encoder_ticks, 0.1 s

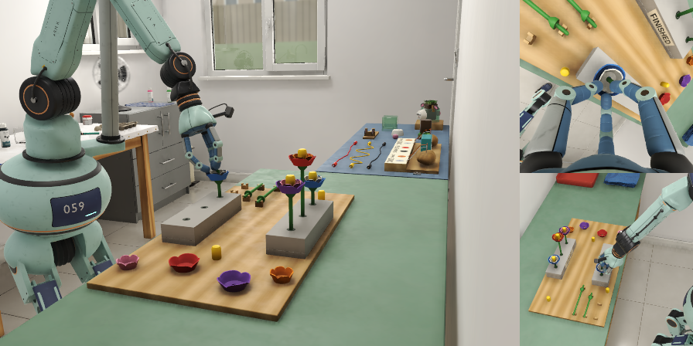R joints -27 14 126 -55 16 134, 424 175 132, 41 2 -91, 49 -84 21, 13, tips 0 -15 147, 12 7 147, -12 7 146. Torso joints 255. Base. Camera 1316 -598 406, -67 70 -25, 73 68 -3
1744,2203,3482,1425,2235,3572,13,0,-15,147,12,7,147,-12,7,146,255,0,0,2048

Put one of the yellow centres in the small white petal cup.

1741,2176,3500,1420,2230,3575,20,0,-21,147,17,10,147,-17,10,146,255,0,0,2048
